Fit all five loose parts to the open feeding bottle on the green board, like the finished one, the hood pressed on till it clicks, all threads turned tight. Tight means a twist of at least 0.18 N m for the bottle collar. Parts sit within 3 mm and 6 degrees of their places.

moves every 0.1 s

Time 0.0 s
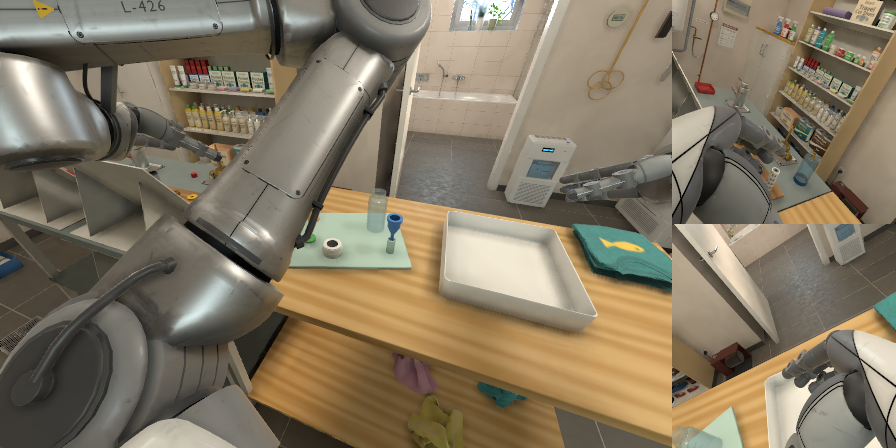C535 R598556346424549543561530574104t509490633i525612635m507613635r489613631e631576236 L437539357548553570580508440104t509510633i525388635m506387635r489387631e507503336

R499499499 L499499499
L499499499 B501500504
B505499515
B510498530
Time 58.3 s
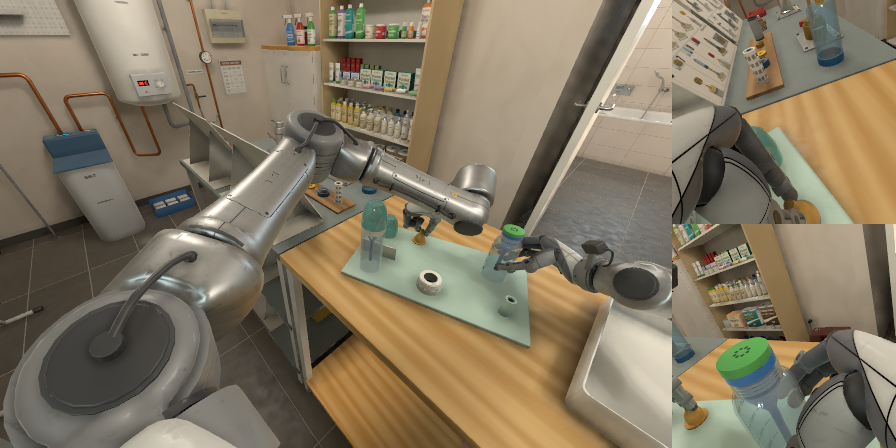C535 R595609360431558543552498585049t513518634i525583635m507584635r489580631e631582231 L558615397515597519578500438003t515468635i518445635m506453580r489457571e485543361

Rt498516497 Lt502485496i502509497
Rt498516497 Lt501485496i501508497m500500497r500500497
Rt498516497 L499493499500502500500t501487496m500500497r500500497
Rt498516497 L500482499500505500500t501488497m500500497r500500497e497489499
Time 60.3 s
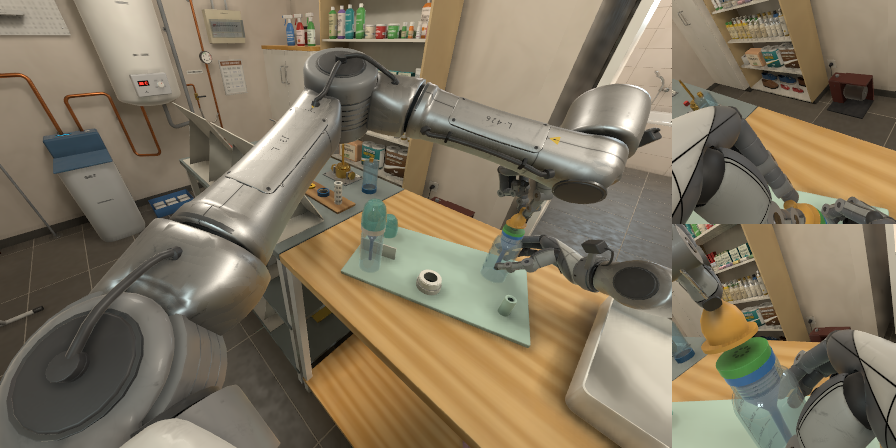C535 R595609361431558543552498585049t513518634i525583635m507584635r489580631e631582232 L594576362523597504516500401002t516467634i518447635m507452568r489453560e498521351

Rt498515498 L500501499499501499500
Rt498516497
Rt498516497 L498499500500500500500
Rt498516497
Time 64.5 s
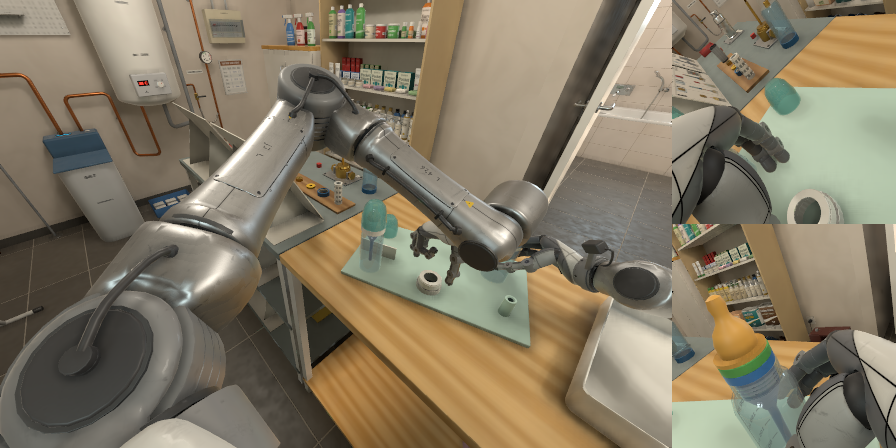C535 R595609361431558543552498585049t513518634i525583635m507584635r489580631e631582232 L553607353500600500544500410081t511497634i525400635m507400635r489457572e486526357

Rt498516497 L499499499
Rt498516498 L499501499i500502500m500502500
Rt498516498 L500507499t501497500i500505500m500505500
Rt498516498 L500514500t501494500i500509500m500508500
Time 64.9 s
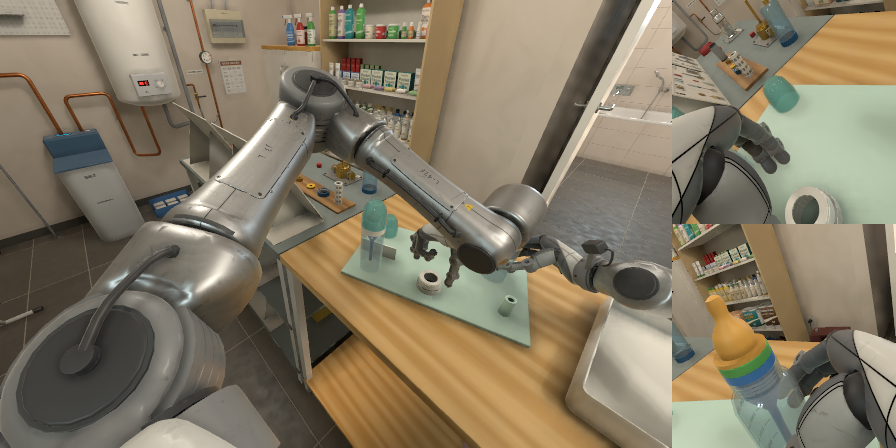C535 R595609361431558543552498585049t513518634i525583635m507584635r489580631e631582232 L553609353500600500544500410077t511496634i525403635m507404635r489457572e486527358

Rt498516497 L499517500t502491500i500510500m500510500
Rt498516497 L499518499t502490500i500511500m500511500
Rt498516497 L499517499t502490500i500511500m500511500
Rt498516498 L499514499t502491500i500511500m500511500
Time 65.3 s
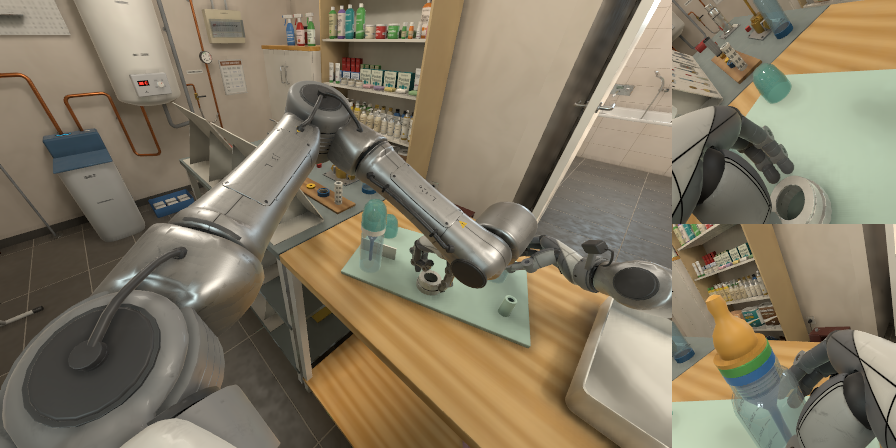C535 R595609361431558543552498585049t513518634i525583635m507584635r489580631e631582232 L553616353500600500544500410055t513486634i525415635m507415635r489457572e488532359

Rt498516498 L499508499t502491500i500510500m500507500
Rt498516498 Lt502491500i500501500m500505500
Rt498516497 Lt500496499i500502499m500502499r500500499
Rt498516497 L500500500t501485497i499508498m500508497r500500497
Rt498516497 L500500500t502476494i499514497m500513495
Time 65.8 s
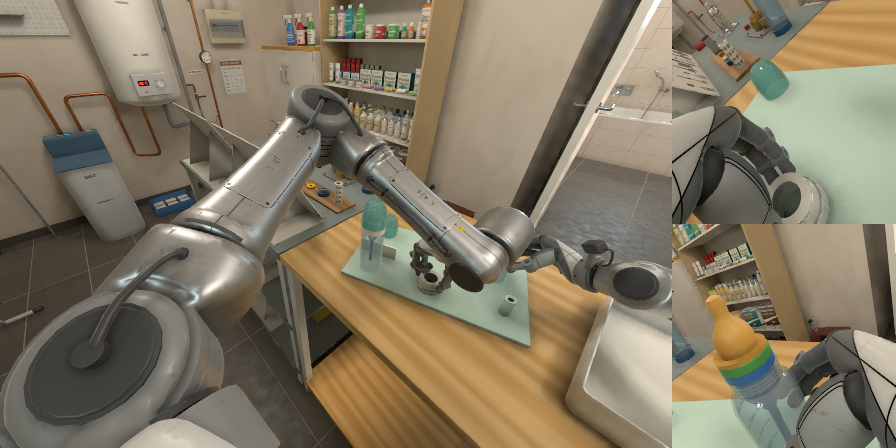C535 R595609361431558543552498585049t513518634i525583635m507584635r489580631e631582232 L553618353500600500544500410045t513481634i526420635m507420636r489457571e488534359

Rt498516498 Lt502473493i498514497m500513495r500500497
Rt498516498 Lt502471493i498516497m500515496r500500497
Rt498516498 Lt502472493r500500497
Rt499520496i499489498m500493499r500497499 L499497499t503469491i498518496m499517495r500500497
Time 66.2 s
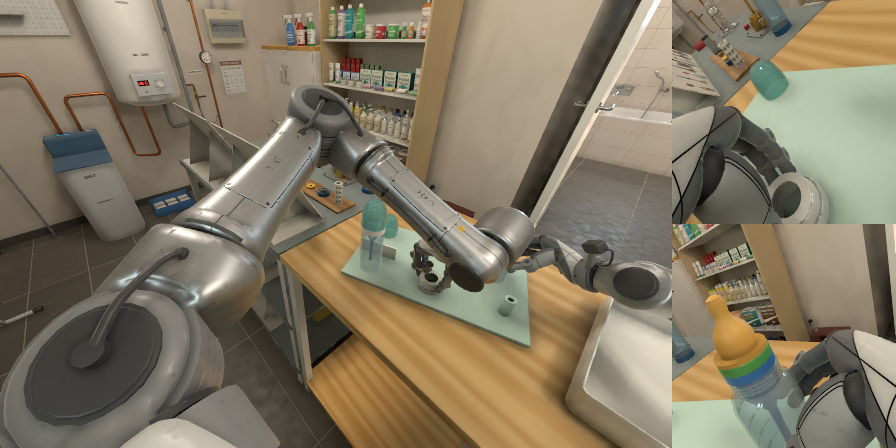C535 R595609361431558543552498585049t513518634i525583635m507584635r489580631e631582232 L553618353500600500544500410043t513481634i526422635m507422635r489457566e488534359

Rt500531492i498483497m500490498r500496499 L499486499500499500500t503466490m499517494r500499497e501490497
Rt501536490i498481496m500489497r500495499 L500472500500498500500t503465490i498518495m499517494r500499497
Rt501537489i498480495m499487497 L500457500500497500500t503465490r500499497
Rt501537489 L500448500500496500500t503465490r500499497e496464489
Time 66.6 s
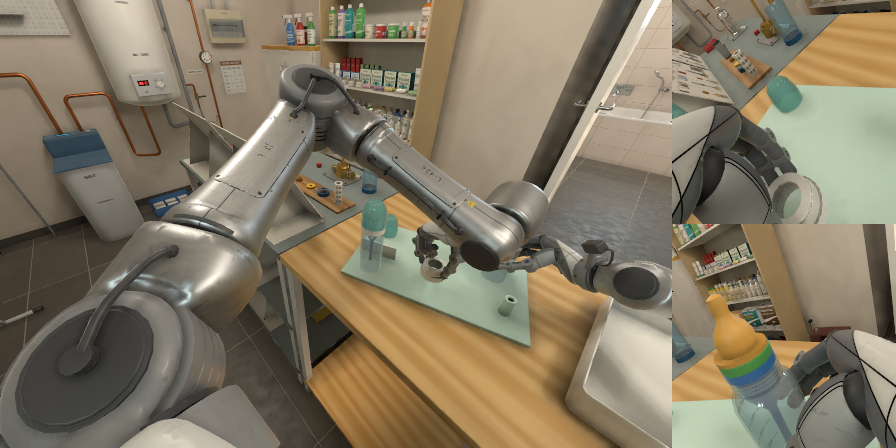C535 R595609361431558543552498585048t513519634i525582635m507583635r489580631e631582231 L553604353501600500547500412042t514480634i526422635m506422635r489455562e486527357

Rt501536489 L501444500500495501500t503465489e498454483
Rt501536490 L504443500499495501500t503465489r500499499e501450477
R499501499t501536490 L513446501499496501500t503465489r500498499e509453473
Rt501536490 L524450503500496500500t503465490e519464472
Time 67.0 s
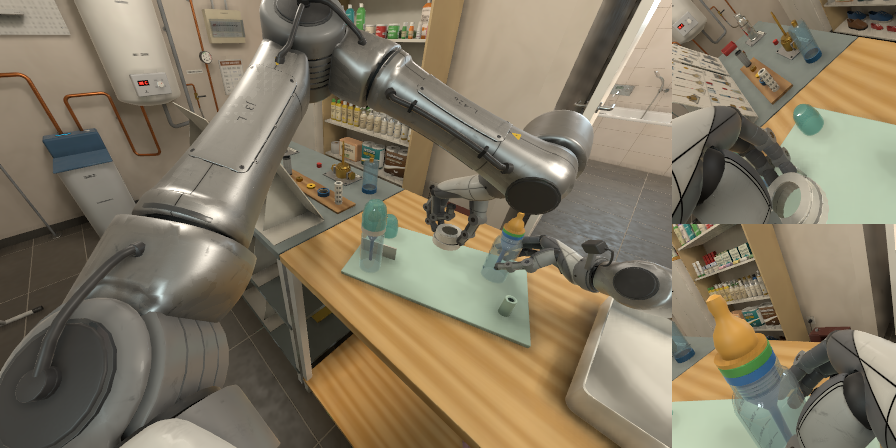C535 R595609361431558543552498585048t513519634i525582635m507583635r489580631e632582232 L556584354500600499552499415042t514480634i526422635m506422635r489454561e486506348

Rt501537489 L535457506501495500500t503465490e531475471
Rt501537489 L543465507501495500500t503465490e540485471
Rt501537489 L548472508501496500500t503465489e546498474
Rt501536490 L550480509500496500500t503465489e550505473
